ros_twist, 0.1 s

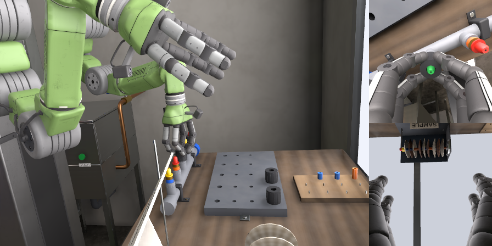R 567 -362 367, 82 0 -57, 0 100 0, 126, tips 18 -74 147, 18 74 147, -18 74 147, -18 -74 147. L 390 63 83, 0 0 -100, -45 -89 0, 6, tips 19 11 145, 18 -11 145, -18 -11 145, -18 12 145. Base. Camera 613 -794 409, -22 94 -26, 97 20 -10

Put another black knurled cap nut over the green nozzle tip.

right_twist: {linear: {x: 0.000, y: 0.000, z: 0.000}, angular: {x: 0.00, y: 0.00, z: 0.00}}
right_gripper: {position: 0.126}
right_thumb: {thumb_x: 0.000, thumb_y: 0.000, thumb_z: 0.000}
right_index: {index_x: 0.000, index_y: 0.000, index_z: 0.000}
right_middle: {middle_x: 0.000, middle_y: 0.000, middle_z: 0.000}
right_ring: {ring_x: 0.000, ring_y: 0.000, ring_z: 0.000}
left_twist: {linear: {x: -0.001, y: -0.004, z: -0.004}, angular: {x: 0.00, y: 0.00, z: 0.07}}
left_gripper: {position: 0.014}
left_thumb: {thumb_x: 0.000, thumb_y: 0.072, thumb_z: 0.015}
left_index: {index_x: 0.000, index_y: -0.090, index_z: 0.020}
left_middle: {middle_x: 0.000, middle_y: -0.091, middle_z: 0.025}
left_ring: {ring_x: 0.000, ring_y: 0.091, ring_z: 0.025}
cmd_vel: {linear: {x: 0.000, y: 0.000}, angular: {z: 0.00}}
